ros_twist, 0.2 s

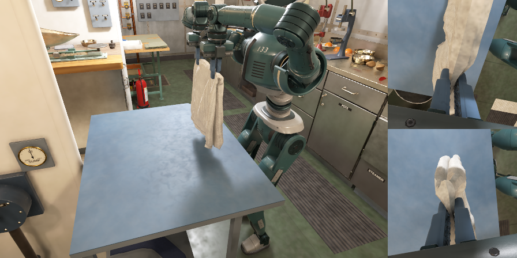R 332 -98 1195, 1 0 -100, -100 0 -1, 7. L 335 98 1196, 1 -1 -100, -100 0 -1, 7. Base. Camera 657 912 1490, -24 -82 -52, -96 28 0

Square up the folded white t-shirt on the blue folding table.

right_twist: {linear: {x: 0.000, y: 0.000, z: 0.000}, angular: {x: 0.00, y: 0.00, z: 0.00}}
right_gripper: {position: 0.005}
left_twist: {linear: {x: 0.000, y: 0.000, z: 0.000}, angular: {x: 0.00, y: 0.00, z: 0.00}}
left_gripper: {position: 0.005}
cmd_vel: {linear: {x: -0.043, y: 0.000}, angular: {z: 0.00}}
